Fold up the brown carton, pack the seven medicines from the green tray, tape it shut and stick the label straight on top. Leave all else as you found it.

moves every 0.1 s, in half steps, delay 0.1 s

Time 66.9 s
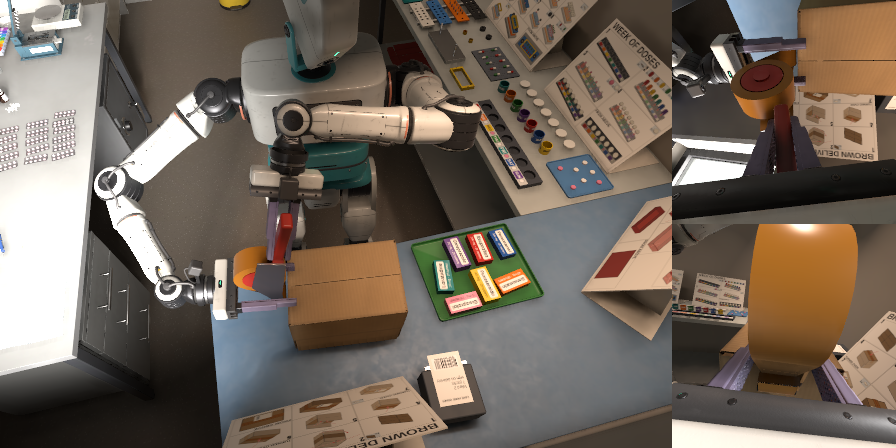C557 R471721353599509512512499401075e364702407 L466686349485579440596526511022e550644397

L514510500
L522498499
L522496499
L519494499
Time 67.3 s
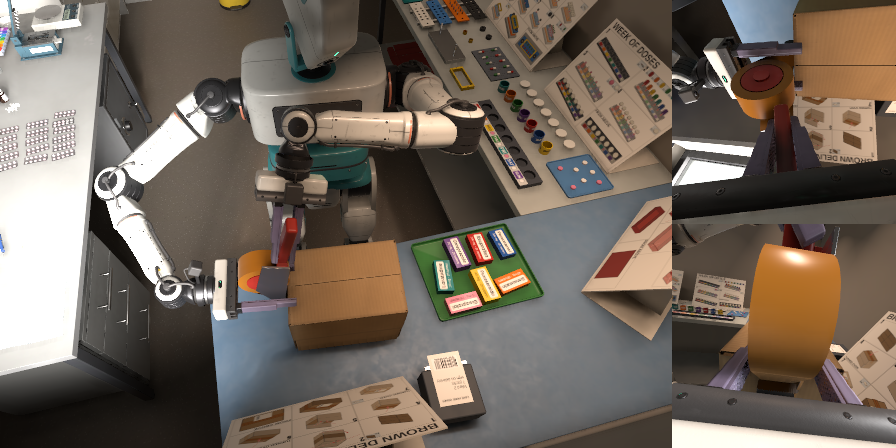C557 R471721353599509512512499401075e364702407 L468688350484578440595528511022e552646396

L516486498501498494500
L516474498501498494500
L518464497500498497500
L520458498500498500500
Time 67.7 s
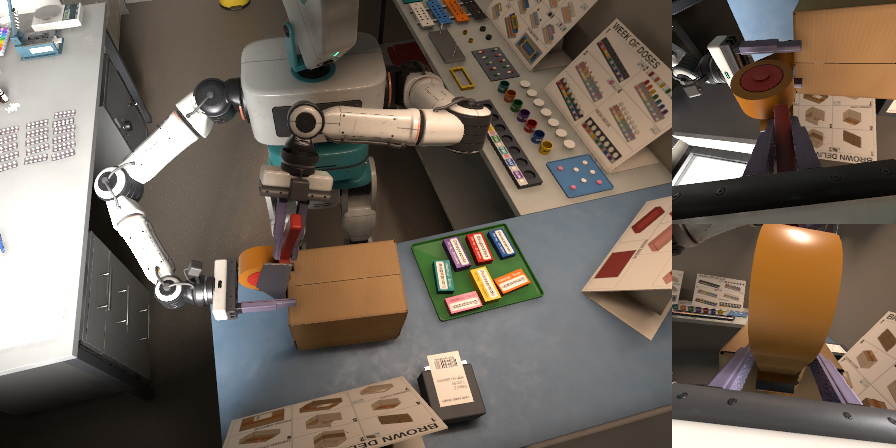C557 R471721353599509512512499401075e364702407 L469685350481578440595531510022e555645397

L523456498498498501500
L532470500500498503500
L544488503499498506500
L562500505499498508500
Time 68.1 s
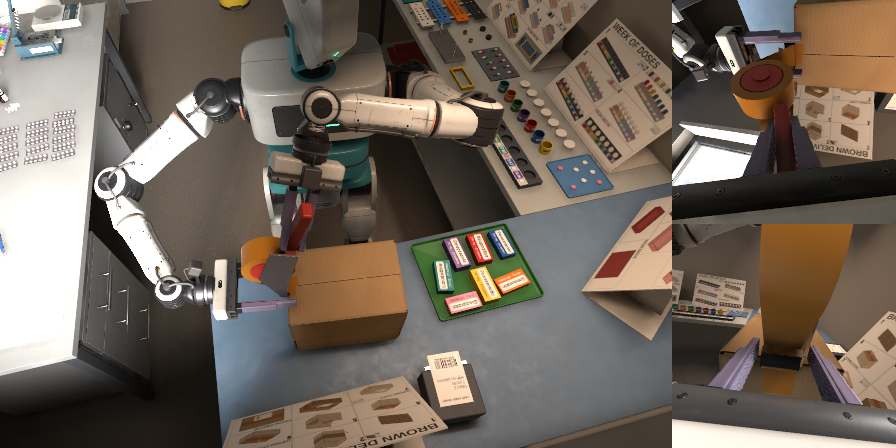C557 R471721353599509512512499401075e364702407 L474677351477576439592537510022e560644399

L581506507500498507500
L588512506503500508500
L589514508501500509500
L595514509500500510500
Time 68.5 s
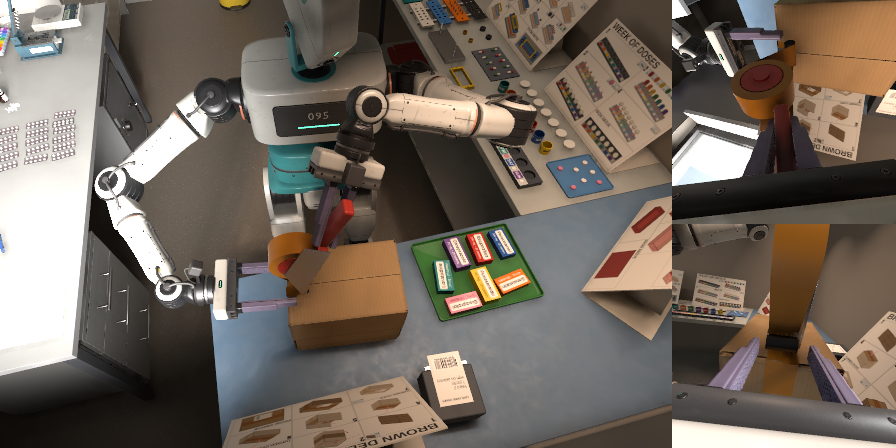C557 R471721353599509512512499401075e364702407 L490677352469573438588546510022e579650404

L602514509500500510500
L605514509500500510500
L602514509499500508500
L600514510499498508500e566536593
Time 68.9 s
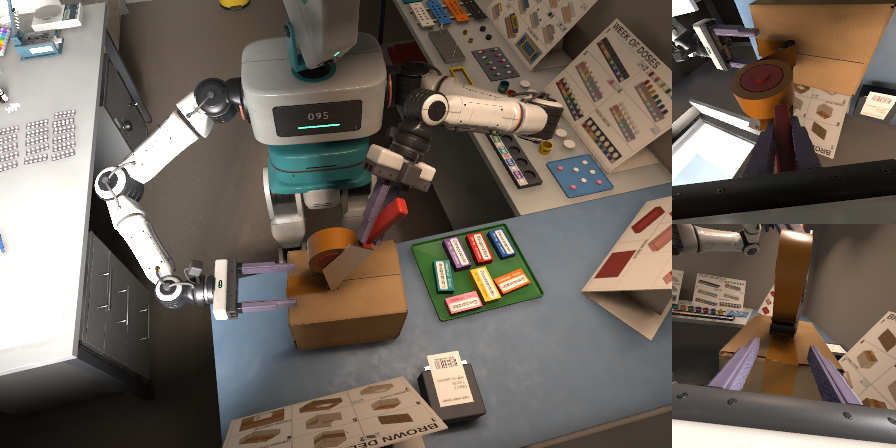C557 R471721353599509512512499401075e364702407 L512679355461568438583555509022e600661419

L602514509501498509500e559534600
L602516509501500509500e544530601
Re497494500 L601516507499500508500
L601516507499498508500
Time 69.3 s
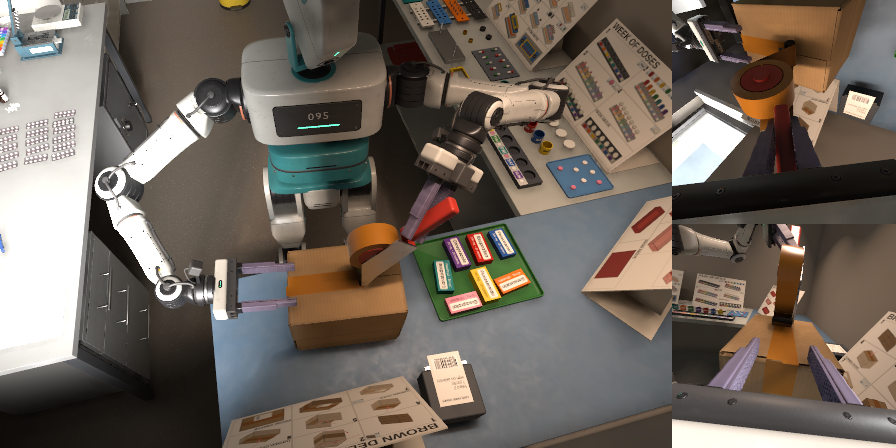C557 R471721353599509512512499401075e364702407 L534681358454563437577564509022e614670442

L601516507499498508500
L598516507499498508500
L592514506499498506500
L571514504500500503500
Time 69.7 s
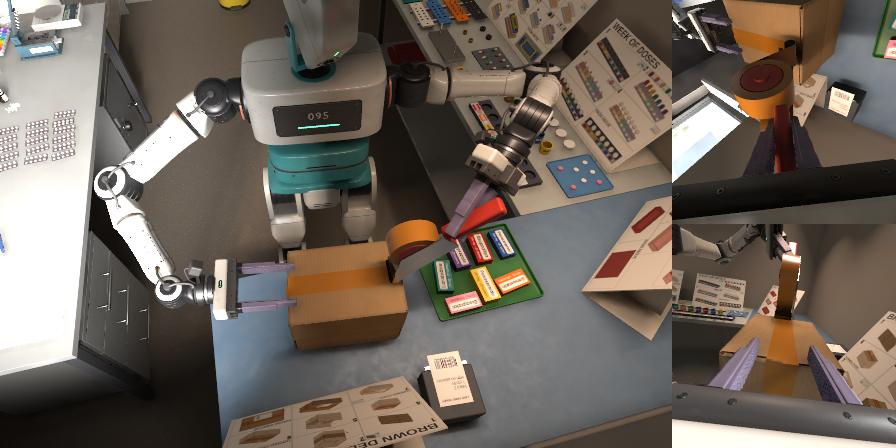C557 R471721353599509512512499401075e364701407 L555684360449557436569572508022e619675464

L547518501498500501500
L522522497
L503532498500498503500
L485530496
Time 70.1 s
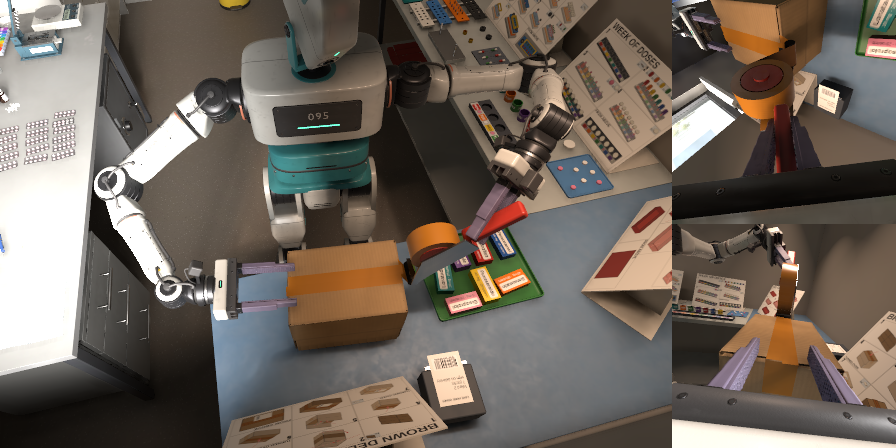C557 R471721353599509512512499401075e364701407 L564689361448557436569572508022e618675472

L475524493
L479522495
L488524496
L493526497
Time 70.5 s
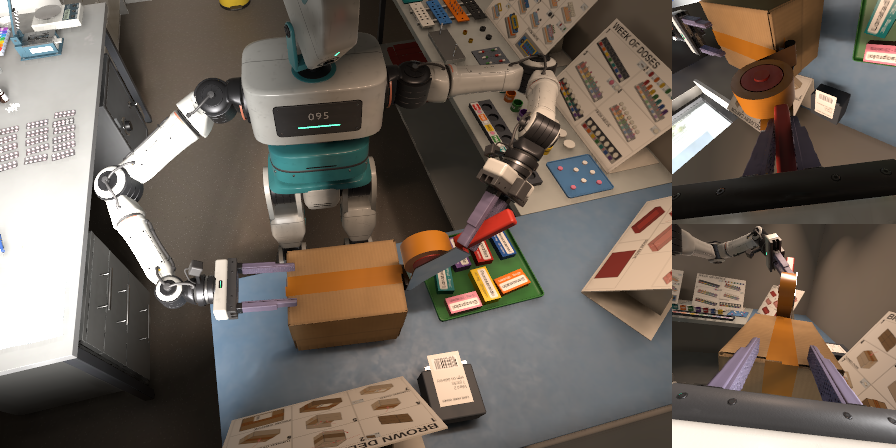C557 R471721353599509512512499401075e364701407 L562695361450558436571570508022e618675472

L490524497
L479504495502502496500
L467484491504500485500
L460474492502500479500
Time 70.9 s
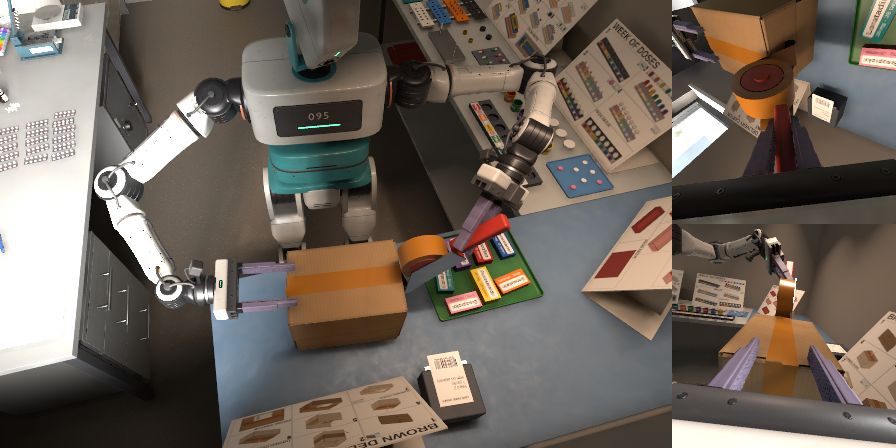C557 R471721353599509512512499401076e364701407 L559698361453561437574566509022e619676472

L463474492502500482500
L475484493501500492500
L488492494498500501500
hold
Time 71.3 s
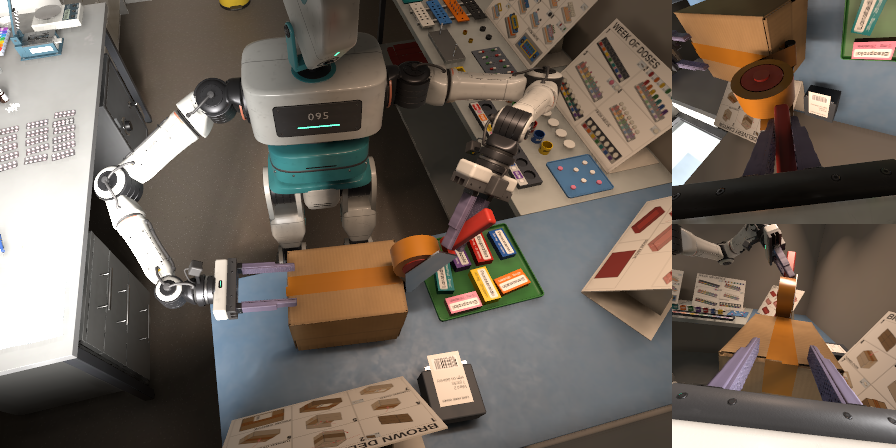C557 R471721353599509512512499401075e364701407 L554695360463569438583554510022e618675460

hold
hold
R487508499 L508496497
R479486498505500511500 L522492499
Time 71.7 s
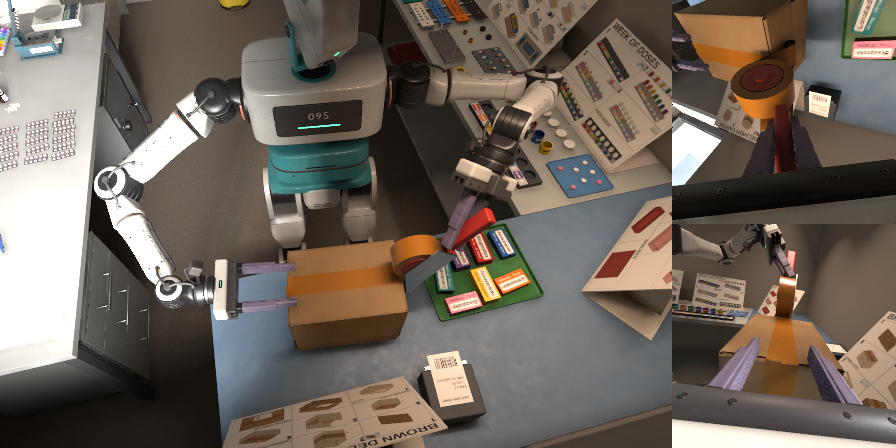C557 R471721353599510512512500401075e364701407 L554695360462569438583554510022e618675460

R476486497524504510500 L542486504
R479494498546506509500 L552476507501498504500
R479506498559508510500 L537456503505490511500
R480512497564510511500e494482499 L514434500509480520500
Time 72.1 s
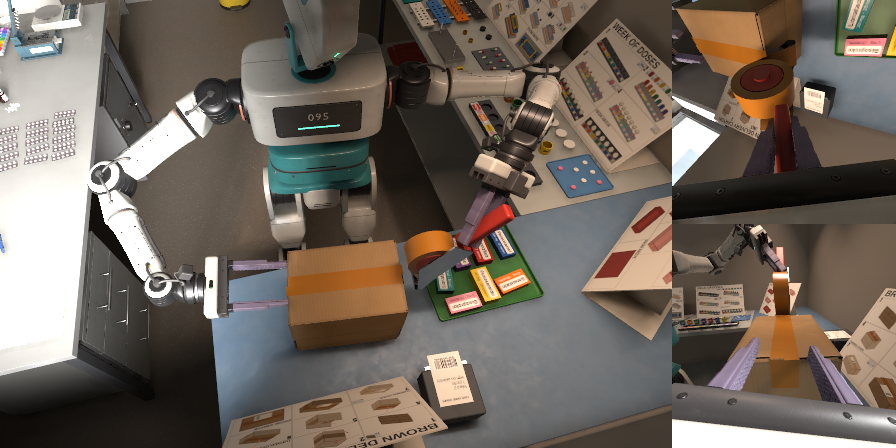C557 R466720353598514512508524403076e361698408 L563691361461568438581557512022e619675465

R480512497566510510500e496482498 L508412494514472530500
R482512498567510509500e497488500 L519410489518468536500
R482514498567510509500e499492498 L554460472520464542500
R482516498566510510500e499494498 L585522454521462544500
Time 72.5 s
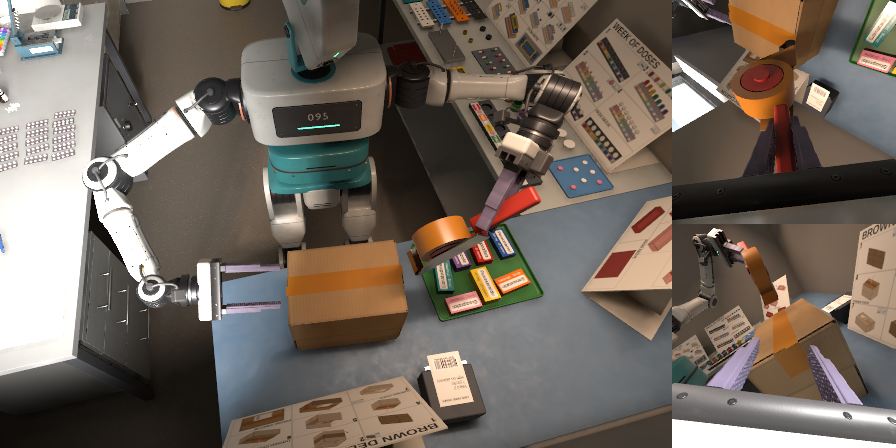C557 R462722352598515511498569427076e360694408 L567674359459567438562570535022e618673458

R484516499566510510500e499492498 L599562450521460544500
R483516497565512508500e497488500 L597574451523460543500
R482516498566512507500e499492498 L591576453523460543500
R483516497567510509500 L590576451523460543500
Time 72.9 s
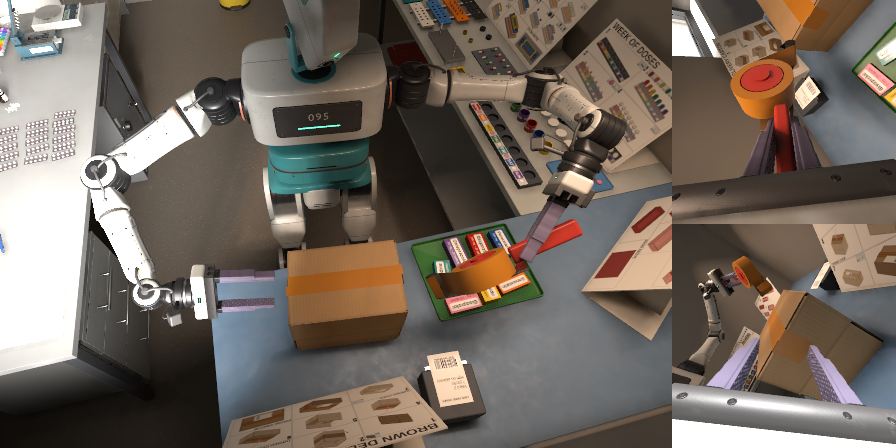C557 R458726351598515511489595469076e360692408 L588687348456564437523576562022e618675459

R484518499566510510500 L591578453523460543500
R487518499566510510500 L588582455523460543500
R487520499567510509500 L574592462523460543500e495516469
R490520500567512509500 L555602471521460544500e495518476
